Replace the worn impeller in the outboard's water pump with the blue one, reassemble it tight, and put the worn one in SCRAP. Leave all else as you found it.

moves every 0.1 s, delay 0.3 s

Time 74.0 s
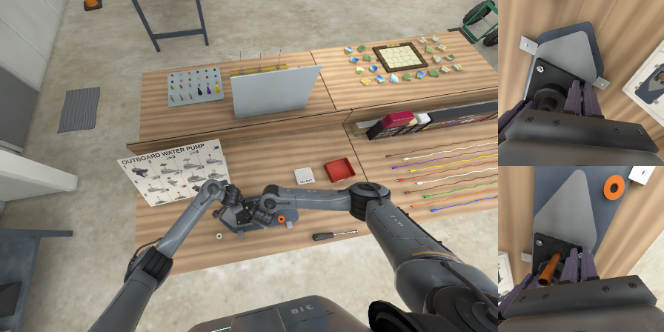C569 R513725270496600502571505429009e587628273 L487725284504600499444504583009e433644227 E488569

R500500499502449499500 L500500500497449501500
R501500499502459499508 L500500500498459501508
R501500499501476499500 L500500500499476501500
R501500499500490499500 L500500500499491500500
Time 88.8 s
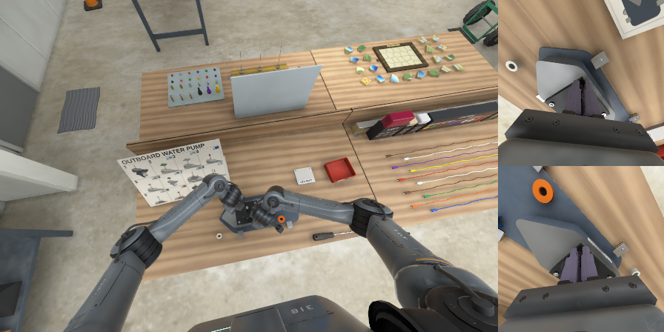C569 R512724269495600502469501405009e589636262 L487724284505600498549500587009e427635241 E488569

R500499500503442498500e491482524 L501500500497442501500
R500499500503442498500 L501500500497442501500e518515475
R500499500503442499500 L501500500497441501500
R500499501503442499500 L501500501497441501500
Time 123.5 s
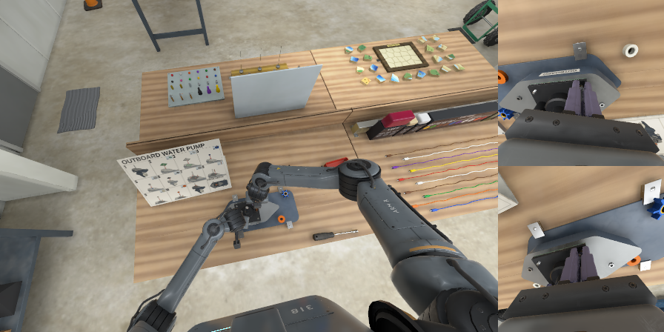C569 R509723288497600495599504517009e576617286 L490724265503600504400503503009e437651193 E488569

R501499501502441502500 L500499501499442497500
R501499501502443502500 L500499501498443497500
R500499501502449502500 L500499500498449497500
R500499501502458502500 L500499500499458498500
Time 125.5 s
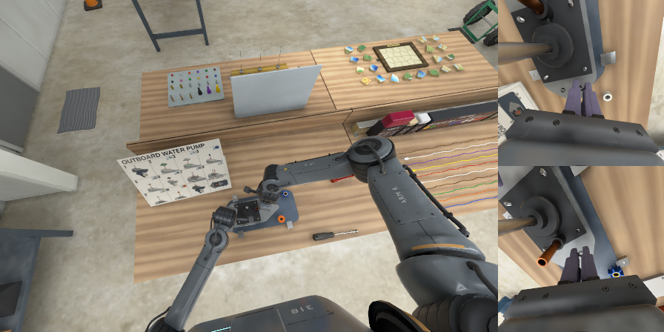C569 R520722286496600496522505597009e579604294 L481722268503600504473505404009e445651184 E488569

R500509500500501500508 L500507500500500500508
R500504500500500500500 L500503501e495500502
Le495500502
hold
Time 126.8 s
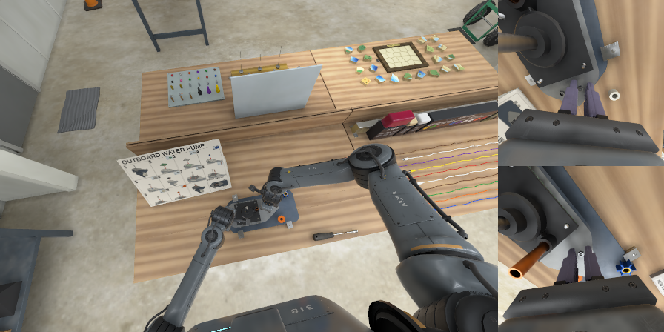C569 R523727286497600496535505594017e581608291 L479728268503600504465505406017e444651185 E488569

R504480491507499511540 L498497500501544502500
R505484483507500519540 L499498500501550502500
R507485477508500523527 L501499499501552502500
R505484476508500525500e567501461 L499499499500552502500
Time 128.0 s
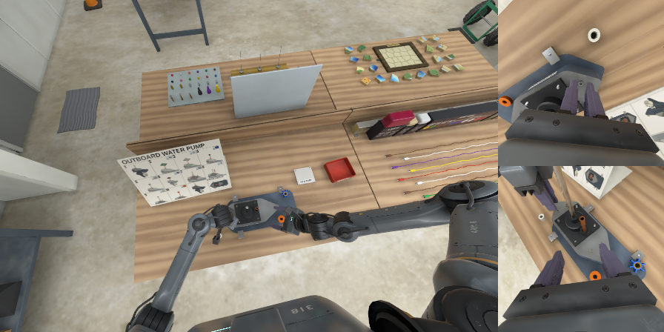C569 R528703268435573523534500594067e630603264 L478721267502600503420500560017e436651193 E488569

L499498500500552501500
L499499499500551501500
L498499499500552501500
L499498499500552501500
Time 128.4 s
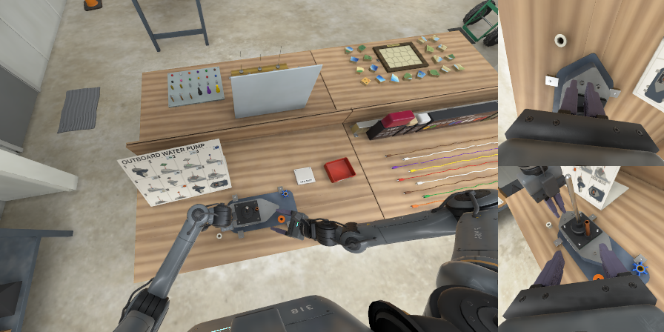C569 R529701266428565526534500594067e632603260 L478720267501600502488498599017e431650203 E488569

L499498500500552501500
L499498500500552501500
L499498499499553501500
L499498499499553500500
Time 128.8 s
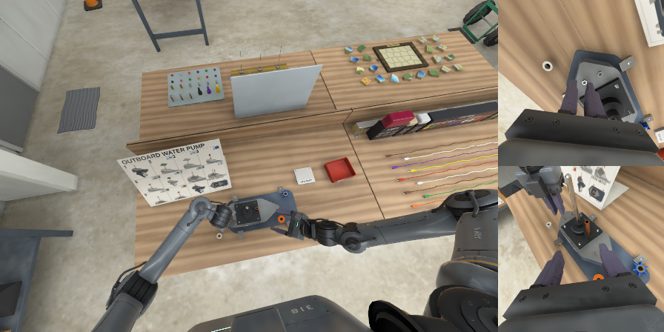C569 R529701266428565526534500594067e632603260 L477719267501600502562498578017e422645214 E488569

L499498500499552500500
L498498499500552500500e492490515
L500499500500551500500
L501499500502547499540
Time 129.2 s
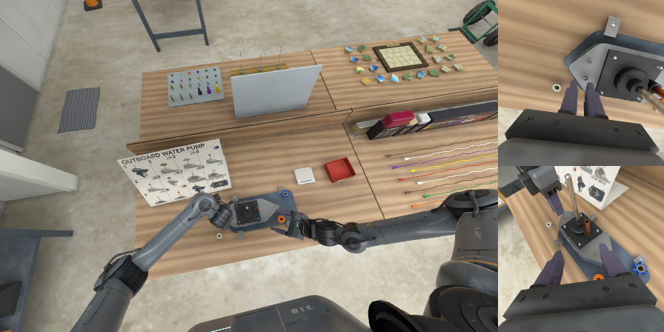C569 R529701266428565526534500594067e632603260 L477719267501600501600499509017e416640224 E488569

L506498503506535495540
L512497504510522490540
L519497506515510484540
L523496508517503480540
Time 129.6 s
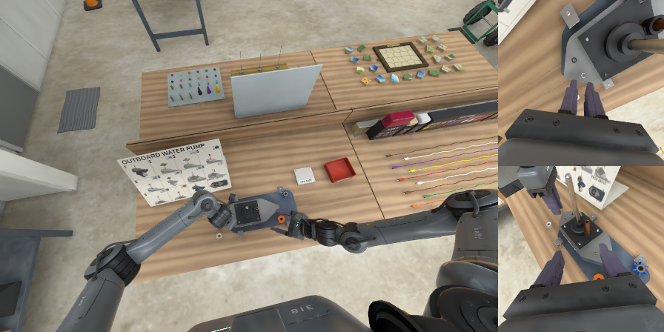C569 R529701266428565526534500594067e632603260 L477718267501600501579500438017e412635230 E488569

L523495509518500479540
L524493511519499478531
L523493510519499478500
L521494510518499479500
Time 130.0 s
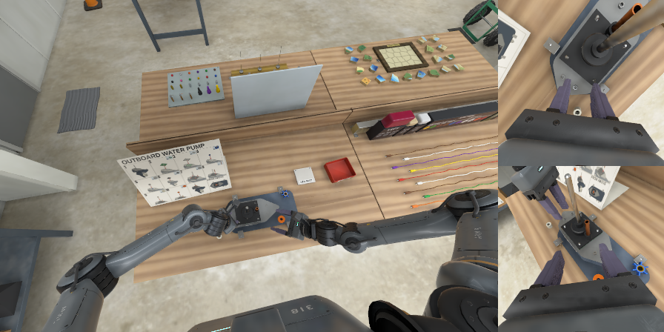C569 R529701266428565526534500594067e632603260 L484717269523595519564499423046e400632223 E488569

L518498510515499483500
L516504509511499487500
L514511508506499493500
L511515507
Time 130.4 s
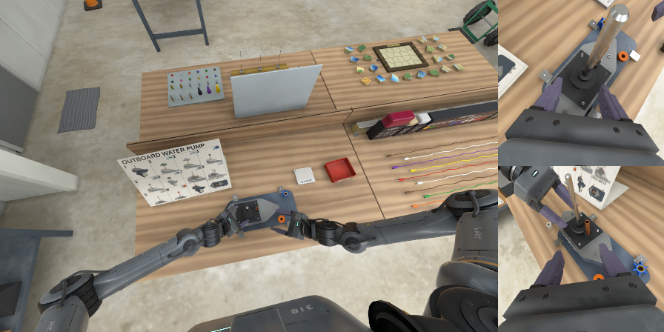C569 R529701266428565526534500594067e632603260 L494714273551576542564500423076e395631213 E488569

L508515506
L505512505500500500460
L503506502500500500460
L500502501500500500460
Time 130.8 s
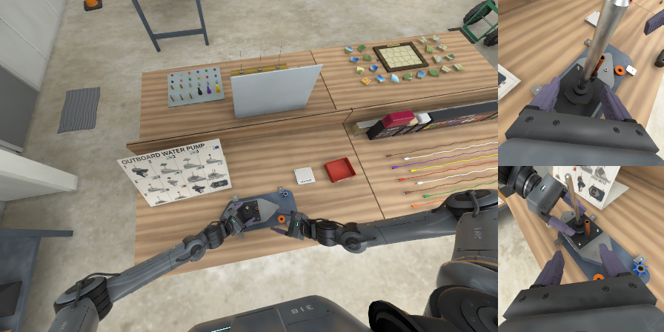C569 R529701266428565526534500594067e632603260 L500718277558564549564500423077e401636211 E488569

L500500500500500500460
L500500500500500500460
L500500500500500500490
L500500500500500500490
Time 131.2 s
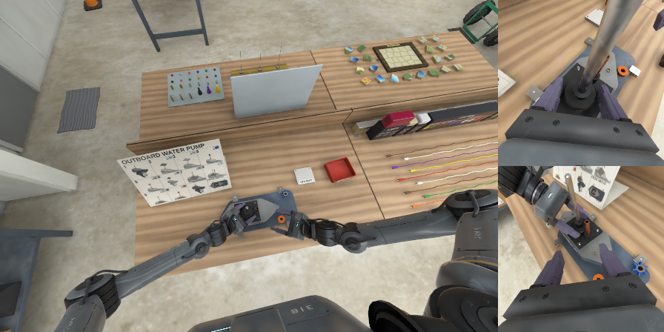C569 R529701266428565526534500594067e632603260 L502721278559564549564500423060e403637212 E488569

L500500500500500500490
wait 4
L500492500
L500483500
L500474501
L499469501
L500464500
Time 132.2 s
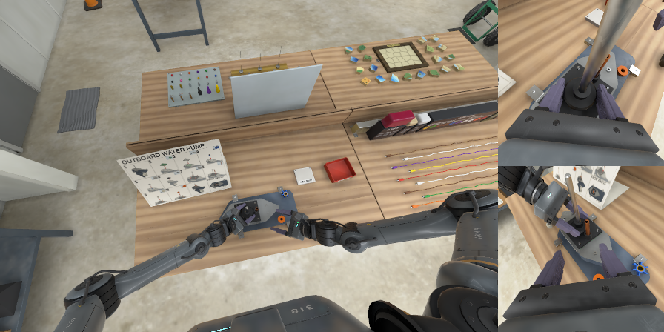C569 R529701266428565526534500594067e632603260 L502720278559564549564500423059e403637212 E488569

L500462500
L500462501
L500462501
L500462501
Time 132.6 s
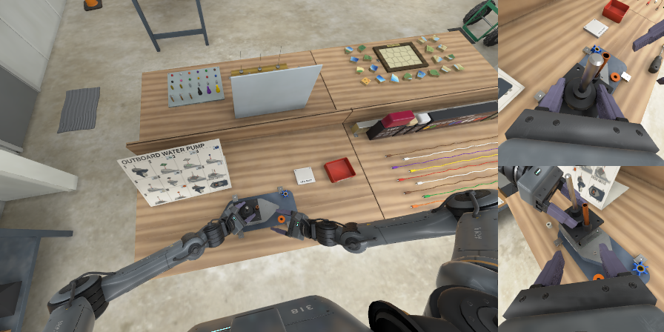C569 R529701266428565526534500594067e632603260 L502707278558564549564500423059e397633212 E488569

L500463500
L501463500
L498465498
L489474491
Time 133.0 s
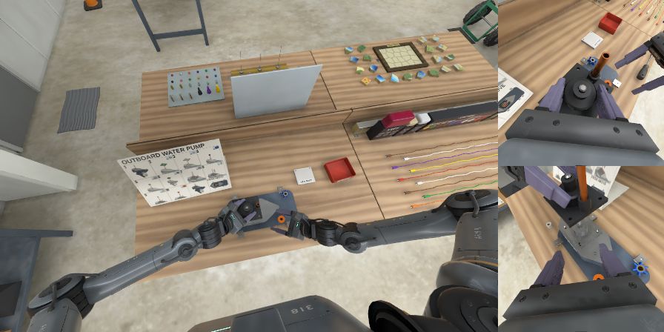C569 R529701266428565526534500594067e632603260 L501690278558564549564500424059e391628213 E488569

L479485482
L469494473
L463499468
L460502465
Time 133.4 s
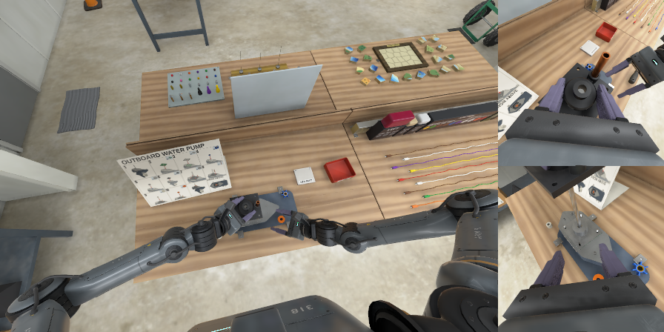C569 R529701266428565526534500594067e632603260 L499676276558564549564500423059e386623213 E488569

L461502466
L467502472
L476501480
L487500489
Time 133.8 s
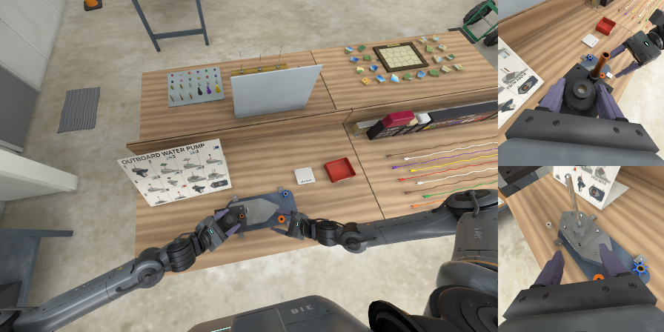C569 R529701266428565526534500594067e632603260 L484675263558564549564500423059e374611199 E488569

hold
hold
hold
R490505503
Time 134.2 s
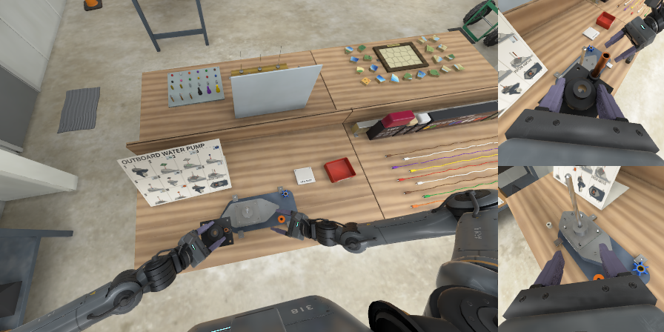C569 R529701266428565526534500594067e632603260 L473675254559564549564500423059e369599190 E488569

R480510507
R469515511
R463519513
R460520514
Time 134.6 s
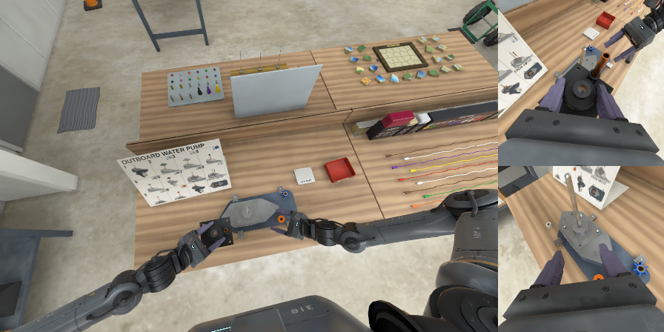C569 R528702266428565526534500594067e631604261 L473675254559564549564500423059e368599190 E488569

R460520514
R465522513500500500500 L500500500
R471523511
R481520507
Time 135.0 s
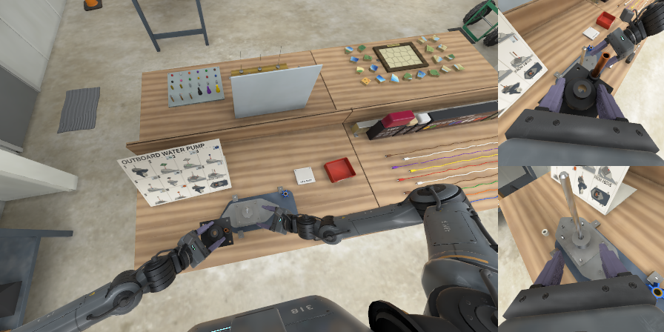C569 R513709272428565526534500594067e618615267 L473675254558564549564500423059e368599190 E488569

R489516504
R494512503
R494509502
R497506501
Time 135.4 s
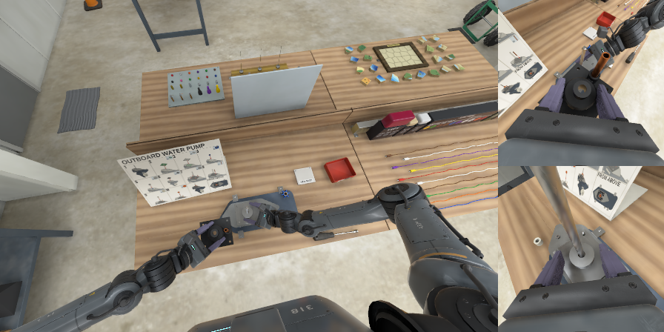C569 R500719277428564526534500594067e606623269 L473675254558564549564500423059e369600190 E488569

R499502500e496500502
hold
R500499501500500500477
hold
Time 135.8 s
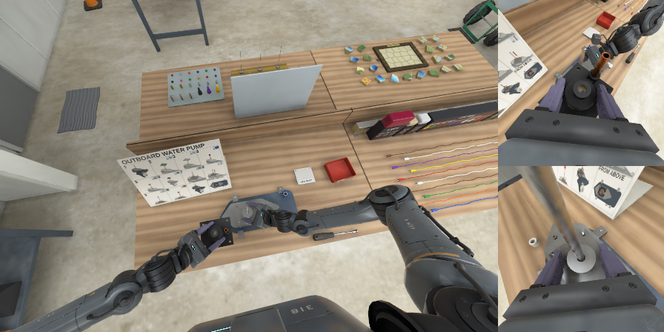C569 R497723277428565526534500594067e602626269 L473675254558564549564500423059e369600190 E488569

R500500500
hold
hold
hold
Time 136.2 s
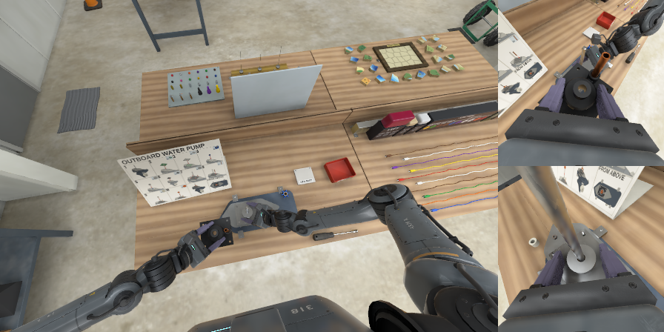C569 R497723277428565526534500594067e601626269 L473676254559564549564500423059e369600190 E488569

hold
R500500500500500500492
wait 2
R500488500
R500474500
R500466501
R500463501
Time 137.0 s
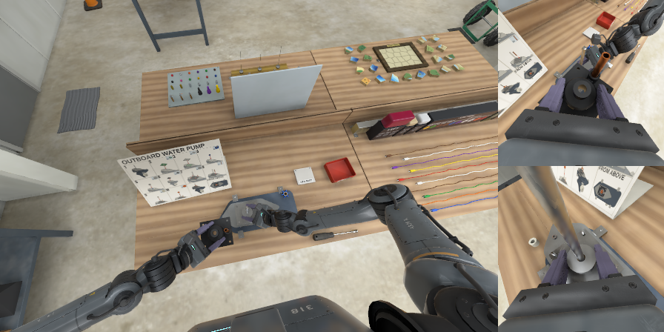C569 R497723277428565526534500594050e601626269 L473676254559564549564500423059e369600190 E488569

R500461500
R500461500
R499462500
R499462500e511482507
